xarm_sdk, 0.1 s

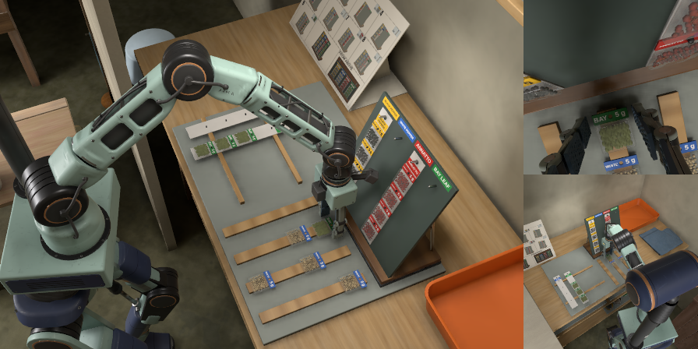R 601 61 43, 0 0 -100, 31 -95 0, 57. Base. Camera 416 -723 1303, 2 60 -80, 100 -7 -3
arm.set_servo_cartesian([601.1, 61.4, 43.5, -179.9, -0.1, 18.2])
arm.set_gripper_position(350)
base.move(0.0, 0.0, 0.0)

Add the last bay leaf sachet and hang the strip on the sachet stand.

arm.set_servo_cartesian([601.2, 61.2, 43.7, -179.9, -0.1, 18.2])
arm.set_gripper_position(190)
base.move(0.1, 0.1, 0.0)
